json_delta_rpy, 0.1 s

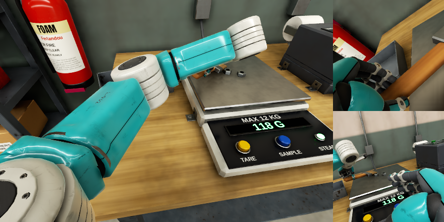R 312 -64 188, -11 94 -33, 95 19 23, 63, tips 10 -8 81, 14 69 82, 3 70 83, -8 70 80, -19 69 68. L 455 278 120, 20 20 -96, -3 -98 -21, 18, tips 10 -17 82, 13 -45 83, 3 -44 83, -8 -43 81, -19 -41 72. Head 46 42. Camera 108 60 336, 51 53 -68, 72 -70 0

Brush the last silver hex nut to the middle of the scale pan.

{"left": {"position": {"x": 0.5, "y": -1.2, "z": 2.2}, "grip": 0.05}}
